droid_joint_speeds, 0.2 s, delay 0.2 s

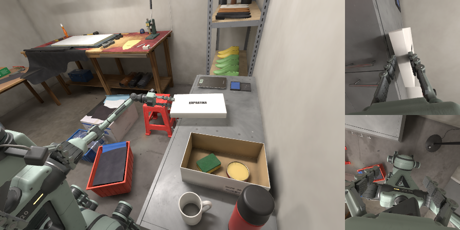R joints 156 10 -100 80 -26 104 -108, 330 51 337, 0 0 -100, 0 -100 0, 116. L joints 138 136 -100 92 108 -51 43, 355 761 72, 97 16 -18, 18 3 98, 34. Torso joints 256. Camera 679 2 665, -30 70 -65, 95 30 -12

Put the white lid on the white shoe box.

[0.00, 0.00, 0.00, 0.00, 0.00, 0.00, 0.00, 0.00, -0.21, -0.25, 0.34, 0.06, -0.03, -0.10, 0.36, 0.78, 0.001]
